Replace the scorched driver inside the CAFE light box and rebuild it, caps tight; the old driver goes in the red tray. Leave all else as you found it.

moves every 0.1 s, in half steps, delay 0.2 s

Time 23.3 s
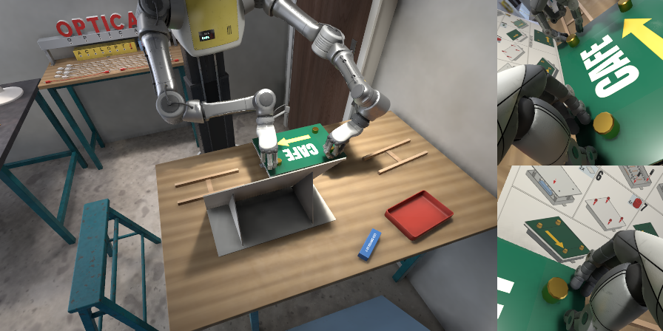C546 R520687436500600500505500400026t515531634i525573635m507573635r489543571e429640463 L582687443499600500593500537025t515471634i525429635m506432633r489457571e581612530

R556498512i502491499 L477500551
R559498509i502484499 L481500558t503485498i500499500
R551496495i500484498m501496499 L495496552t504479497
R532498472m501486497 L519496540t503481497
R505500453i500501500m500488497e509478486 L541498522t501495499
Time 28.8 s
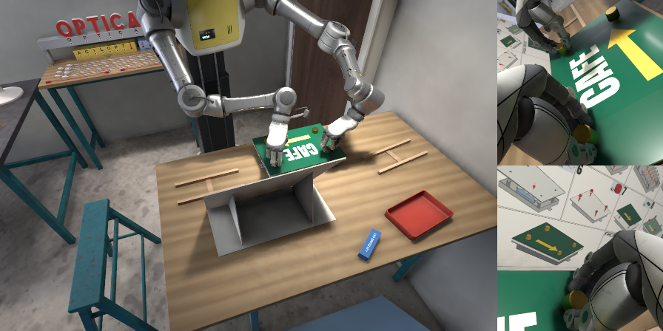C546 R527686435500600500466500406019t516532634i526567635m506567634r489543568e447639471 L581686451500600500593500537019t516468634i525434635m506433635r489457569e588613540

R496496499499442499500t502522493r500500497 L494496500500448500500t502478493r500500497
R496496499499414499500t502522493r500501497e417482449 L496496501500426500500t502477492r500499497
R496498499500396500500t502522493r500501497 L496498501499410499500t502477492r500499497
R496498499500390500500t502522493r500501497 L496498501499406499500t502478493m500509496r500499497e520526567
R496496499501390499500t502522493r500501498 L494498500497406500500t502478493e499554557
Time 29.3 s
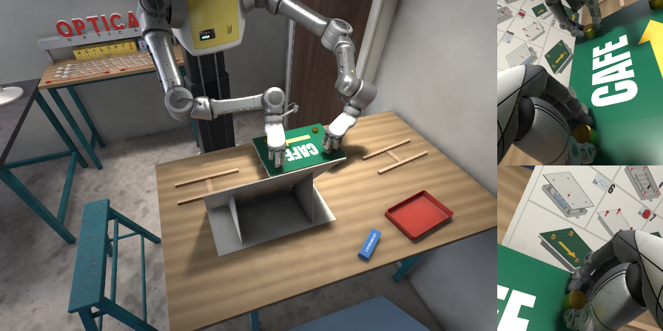C546 R527686435499600499513500401018t515532634i526566635m507566634r489544564e437638464 L581686451500600501569499572018t516468634i526434635m506433635r489456564e594614549

R496498499501388499500t502522493 L494498500497404500500t501478493r500499498
R496498499501388499500t502522493r500502499e451420450 L494498500497404500500t501478493
R497498500501394499500t502522493 L494496500497410500500t501478493r500498499
R497498500504402499500t501521493i498491497 L494496500499414499500t501478493
R496498499504412499500t501521493 L496496501499422499500t501479493
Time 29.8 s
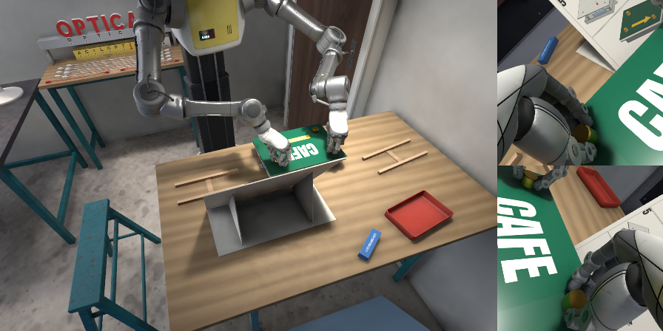C546 R527686435499600499591501459018t516533634i526567635m507566634r489546561e417624451 L581686451499600501490499599018t516467634i526434635m507432635r489454561e594626563

R496498496501420499500t501521493 L496496501499430499500t501479493
R497496497499426499500t501521493 L496496501500434497500t501479493m499511496
R497496497500424500500t501520494i498490497e555522514 L497498500501432499500t501479493
R497496497501410501500t501520494 L497498500501422499500t501480493
R497496500501404501500t501519494i498489497 L496496501501418499500t501480493m500511495
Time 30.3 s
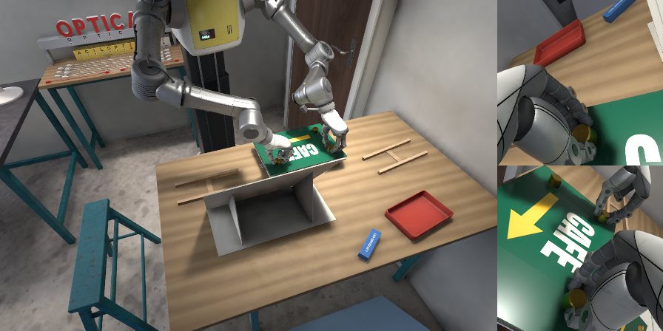C546 R527686434499600499594501534017t516534634i526568635m507566634r489547560e424602443 L580686451499600499430500571018t516466634i526434635m507432635r489453560e581641558

R499498501500410500500t500518494i497487496 L496498501501424499500t501480493
R499496504500430500500t500518494m500491496 L497496503501438499500t501480493e451500441
R497490506501462501500t500517494 L496490501501466499500t500480493
R497486503501486501500t500518494 L496486501t500480494
Rt500518494 Lt500481494
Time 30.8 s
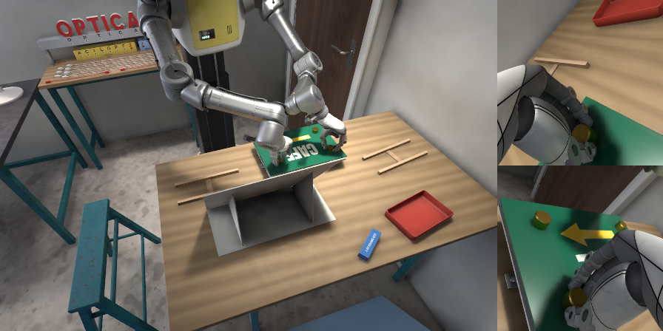C546 R527686434501600500548500588017t516535634i526569635m507567635r489547560e444608450 L580686451499600499401500516018t516466634i526434635m507432635r489453560e567646545

Rt500519494m499492497 Lt499486496i498507498m500508497
Rt500519494 Lt499486496
Rt500519494 Lt499486496
Rt500519494m500492497 Lt499485496
Rt500519494 Lt499485496
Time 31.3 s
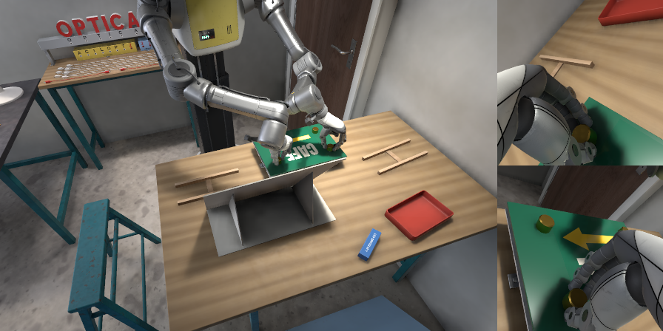C546 R527685434500600500546500589017t516534634i525568635m506567634r489547560e447607451 L580685451500600499401500515018t516467634i525434635m507432635r489453560e566645543

R497494506t500519494 L500496503t499485496
R496494507t500519494 L501496504t499485495i499506498
R497496506t500519494 Lt499485495
Rt500519494 Lt499485495
Rt499519494 Lt499485496
R497496503t499519494 Lt499486496
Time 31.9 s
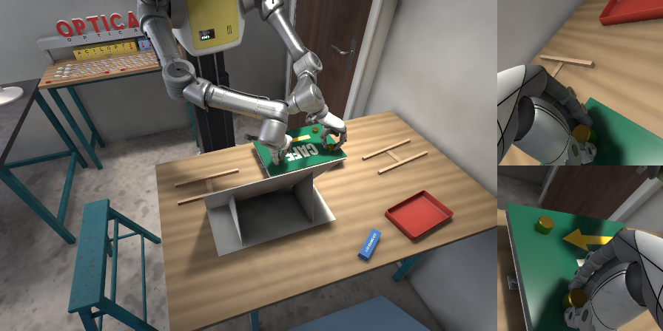C546 R527684435500600500546500589017t516534634i525568635m506567634r489547560e446607451 L581685451500600500401500515018t516467634i525434635m507432635r489453560e566645543

R497490503500504500500t499519494 L500492503t499486496
R494480503500512500500t499519494 L501486504500504500500t499485496
R487478507500522500500t499519494 L503482506500508500500t499485496
R477482514499530499500t499519494 L503482506500510500500t499485496
R471490519499534499500t499519494e427492476 L506484506500512500500t499483495i499507498m499509497
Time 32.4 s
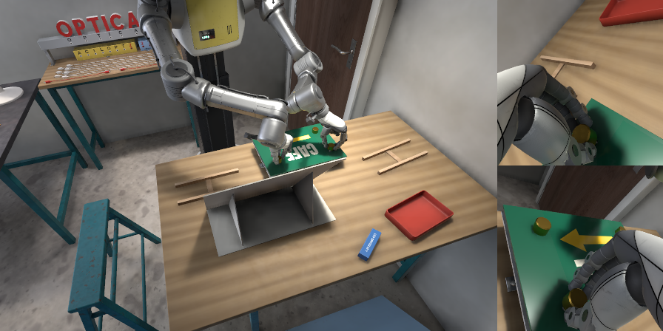C546 R527683435500600500549500587017t516534634i525568635m506567634r489547560e444607450 L581683451500600500401500516018t516467634i525434635m507432635r489453560e567645544

R467494521500534500500t499519494e431490481 L510490507500514500500t499481494i499508498m499510496
R467498521501536499500t498519494e432492485 L514494512500516500500t500479493i499509497m499511495
R467498521501536499500t498519494 L515496513500516500500t500479493
R467498521501536499500t498519494 L518498513500516500500t499479493i498509497
R466498522500536500500t498519494 L517498514500518500500t499479493
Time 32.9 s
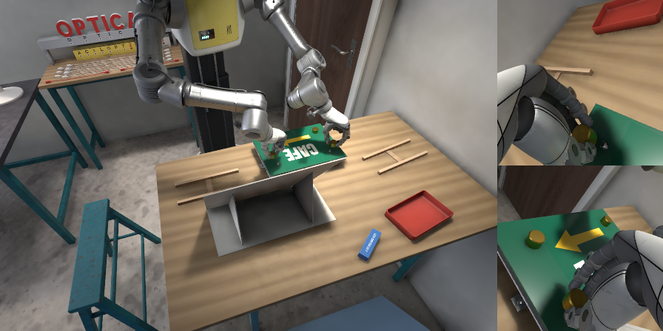C546 R520681439500600499573501568017t516534634i525568635m506567634r489547560e424604444 L583681453500600500404500527018t516467634i526434635m507432635r489453560e572644548

R467498521500536500500t498519494m500493498 L518498513500518500500t499479493
R469498522500536500500t498519494 L518496513500518500500t499479493
R469498522501538499500t498519494 L518498513500518500500t499479493
R467498524501538499500t498519494m500493497 L517498514500518500500t499479493
R466500522500536500500t498519494 L515498513499518501500t499479493
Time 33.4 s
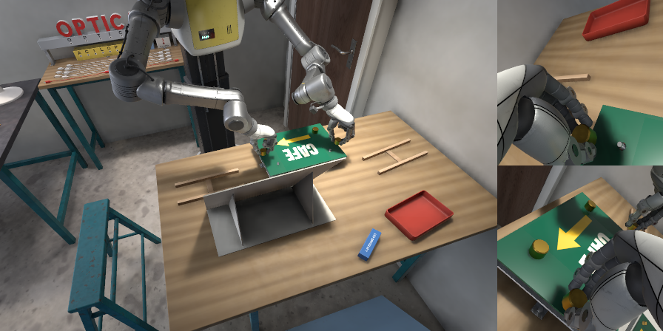C546 R512681444499600499591501540017t516534634i525568635m506567635r489547560e408600442 L588681456500600500410500543018t516467634i526434635m506432635r489453560e577642555

R467500521500536500500t497519494 L518496513497518500500t499479493
R470498521500536500500t497519494 L518496513499516499500t499479493
R469498522500536500500t497519494 L518498513500516500500t499479493
R469500522499536499500t497519494 L518498513500518500500t499479493
R467500521499536499500t497519494e463542525 L518496513500518500500t498479493e524484522
